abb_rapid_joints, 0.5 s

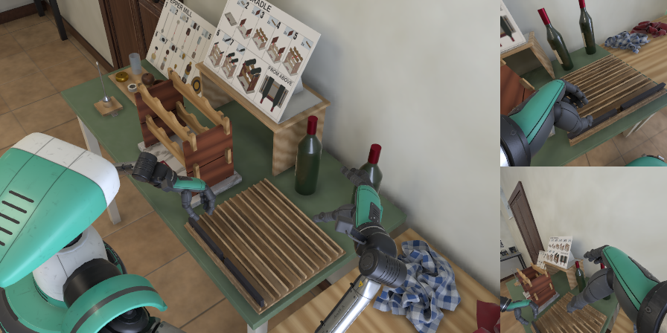R joints 68 56 -9 82 -65 79 -166, 511 -294 1315, -1 85 -53, 88 26 40, 96, tips 15 -12 123, 21 106 124, 4 106 125, -13 107 122, -28 104 102. L joints 33 48 -33 140 42 -80 62, 406 71 981, 0 -38 -93, -99 11 -4, 25, tips 15 -27 124, 21 -67 125, 4 -67 125, -12 -67 121, -27 -69 109. Torso joints 262. Base. Camera -35 -736 2087, 42 56 -71, 79 -61 0
T_ROB_R: MoveAbsJ [67.6,55.7,-9.2,82.0,-65.1,79.5,-165.5], vmax, fine, tool0;
T_ROB_R: g_MoveTo 96.0;
T_ROB_R: Set_thumb [14.9,-12.1,123.1];
T_ROB_R: Set_index [21.1,105.7,124.2];
T_ROB_R: Set_middle [3.9,106.3,125.3];
T_ROB_R: Set_ring [-12.5,106.7,121.6];
T_ROB_R: Set_little [-28.1,104.4,102.2];
T_ROB_L: MoveAbsJ [33.2,47.6,-32.8,139.8,41.9,-80.4,62.3], vmax, fine, tool0;
T_ROB_L: g_MoveTo 24.6;
T_ROB_L: Set_thumb [15.3,-27.2,124.0];
T_ROB_L: Set_index [20.7,-66.8,124.8];
T_ROB_L: Set_middle [4.1,-66.8,125.2];
T_ROB_L: Set_ring [-12.5,-66.9,121.2];
T_ROB_L: Set_little [-27.2,-69.1,109.2];
Set_torso [261.9];
Set_base [0.0,0.0,0.0];

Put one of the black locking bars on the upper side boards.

T_ROB_R: Set_thumb [14.9,-12.0,123.1];
T_ROB_L: MoveAbsJ [24.5,48.3,-37.8,136.8,31.3,-70.8,61.7], vmax, fine, tool0;
T_ROB_L: g_MoveTo 25.0;
T_ROB_L: Set_thumb [15.2,-27.3,124.0];
T_ROB_L: Set_little [-27.1,-69.2,109.2];
